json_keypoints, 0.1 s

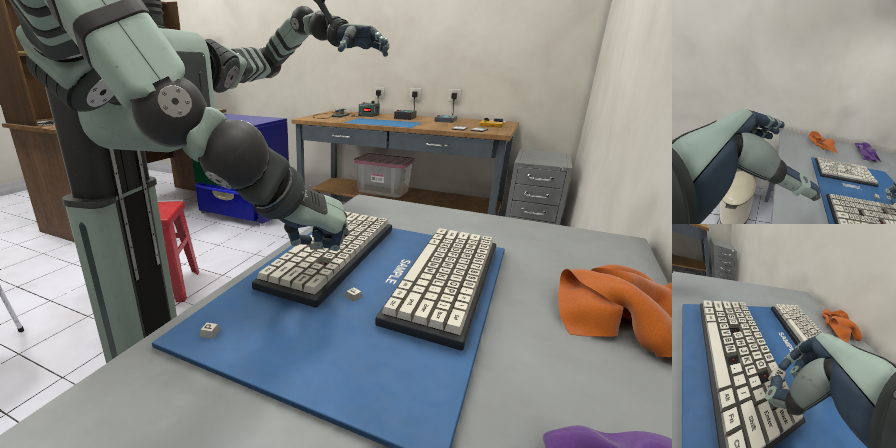R 474 -272 69, -17 41 -89, 92 40 0, 5, tips 15 25 91, 15 49 92, 6 37 61, -8 34 53. L 446 222 343, 22 -88 -42, -98 -20 -9, 81, tips 13 10 103, 18 -89 104, 3 -89 105, -11 -90 102. Base. Camera 620 -776 311, -21 90 -37, 97 23 0
{"right": {"points": [495.2, -321.6, 176.6, 462.6, -277.3, 69.1, 485.9, -267.2, 69.3], "thumb": [14.7, 24.7, 90.9], "index": [15.1, 48.5, 92.4], "middle": [5.6, 36.7, 60.5], "ring": [-8.4, 33.8, 53.4]}, "left": {"points": [419.5, 327.5, 393.8, 397.0, 212.0, 338.3, 495.1, 232.1, 347.8], "thumb": [12.6, 10.3, 103.3], "index": [17.8, -89.0, 104.3], "middle": [3.4, -89.5, 105.3], "ring": [-10.6, -90.1, 102.1]}, "base": [0.0, 0.0, 0.000]}

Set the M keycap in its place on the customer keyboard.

{"right": {"points": [499.9, -303.8, 175.9, 461.3, -264.9, 68.5, 480.6, -252.4, 68.6], "thumb": [14.6, 26.0, 90.5], "index": [15.2, 46.3, 91.3], "middle": [5.6, 36.7, 60.4], "ring": [-8.4, 33.8, 53.3]}, "left": {"points": [419.2, 327.6, 393.8, 396.7, 212.1, 338.3, 494.8, 232.2, 348.0]}}
